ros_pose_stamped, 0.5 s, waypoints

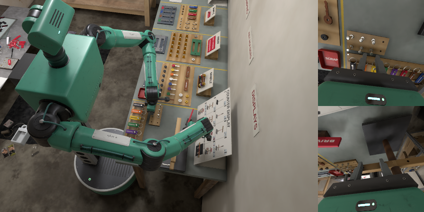R 590 -7 146, -49 0 -87, 1 -100 0, 50. L 389 169 88, 0 1 -100, 0 -100 -1, 26. Base. Camera 538 -515 1299, -8 51 -85, 99 17 1
right_pose: {position: {x: 0.5898, y: -0.0074, z: 0.1460}, orientation: {x: 0.967, y: 0.004, z: -0.253, w: 0.001}}
right_gripper: {position: 0.0504}
left_pose: {position: {x: 0.3886, y: 0.1687, z: 0.0884}, orientation: {x: -1.000, y: 0.000, z: 0.002, w: 0.003}}
left_gripper: {position: 0.0265}
base: {forward: 0.0000, left: 0.0000, turn_left: 0.000}

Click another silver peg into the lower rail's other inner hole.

right_pose: {position: {x: 0.5897, y: -0.0074, z: 0.1460}, orientation: {x: 0.967, y: 0.004, z: -0.253, w: 0.001}}
left_pose: {position: {x: 0.3880, y: 0.1676, z: 0.0355}, orientation: {x: -1.000, y: 0.000, z: -0.002, w: -0.002}}
base: {forward: 0.0001, left: -0.0001, turn_left: 0.000}
